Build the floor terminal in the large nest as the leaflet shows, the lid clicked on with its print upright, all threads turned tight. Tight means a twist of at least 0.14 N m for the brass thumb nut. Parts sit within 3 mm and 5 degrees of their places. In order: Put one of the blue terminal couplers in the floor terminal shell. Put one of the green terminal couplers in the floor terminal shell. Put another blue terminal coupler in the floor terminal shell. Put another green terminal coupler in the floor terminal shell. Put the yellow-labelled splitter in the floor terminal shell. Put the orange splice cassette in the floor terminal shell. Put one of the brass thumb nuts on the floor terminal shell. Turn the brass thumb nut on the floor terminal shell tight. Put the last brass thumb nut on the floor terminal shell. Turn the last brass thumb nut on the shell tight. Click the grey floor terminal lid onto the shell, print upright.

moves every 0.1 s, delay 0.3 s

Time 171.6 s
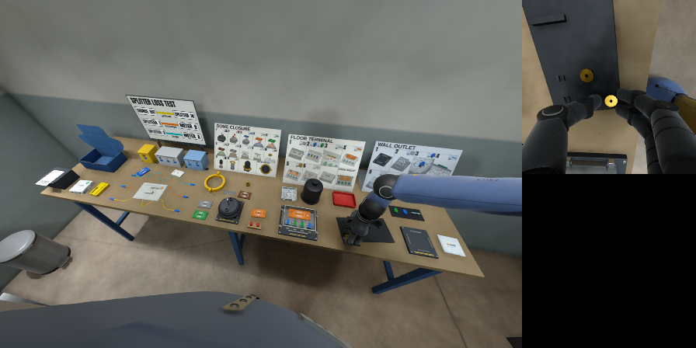C548 R605708334500600501478501402023t500476677i515522678m485522678e677563279

Rt500505500i500495500m500496501
Rt500506500i500495500m500496501
Ri500495500m500496500
Rt500502500i500499500m500499500
Rt500504498i500498499m500496499
Ri500497499
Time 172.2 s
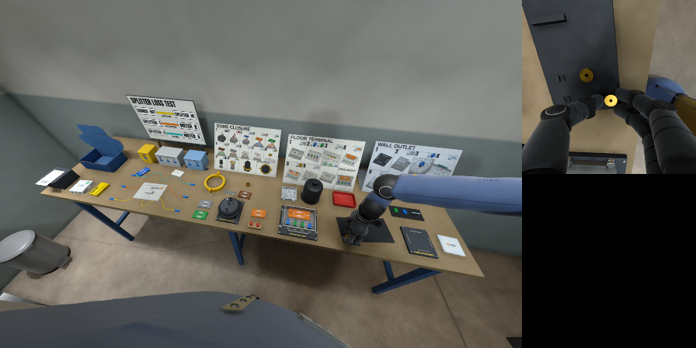C548 R605708334500600501478501402016t500480677i515519678m485519678e677563279

Ri500496499m500496499
hold
Ri500497499
hold
Rt500503499m500499500
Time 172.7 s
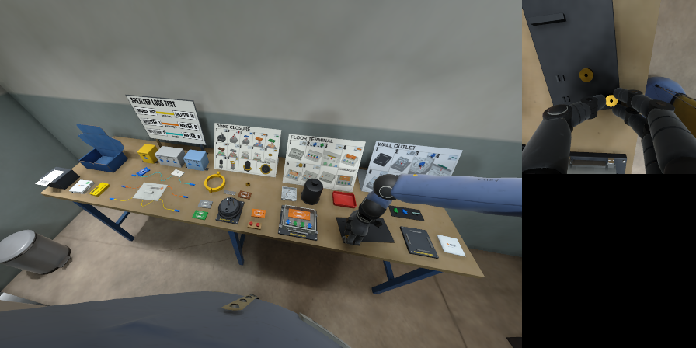C548 R605708334500600501478501402011t500484676i515517678m485517678e677563279

hold
R499498500
R499496500
R499493499
R498489499
R498485499500495500500
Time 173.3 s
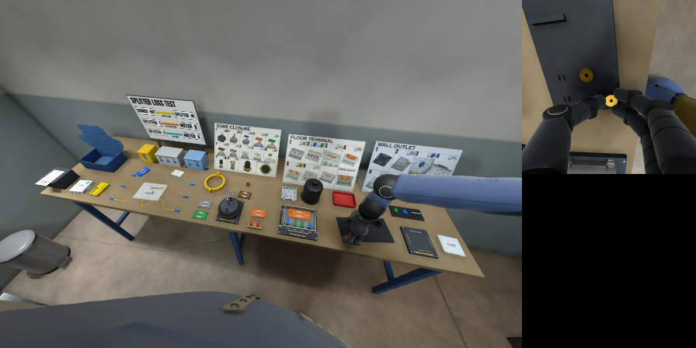C548 R605708334500600501478501402010t500483676i515517678m485516678e677563279

R497481501500490500500e500487500
R494480503500486499500e498485505
R489481505500483499500e497488508
R485483507500481500500e494488511
R483487508499481500500
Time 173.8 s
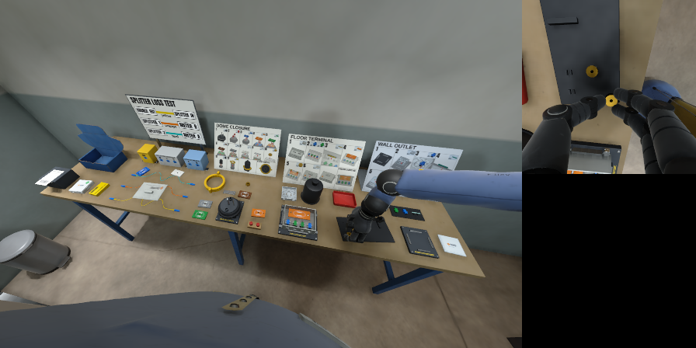C548 R604700334500600502488502401010t500483676i515517678m485516678e678557279

R482489509499482500500
R481492509500482500500
R481493509500481500500
R481494510500481500500
R480495510500482500500
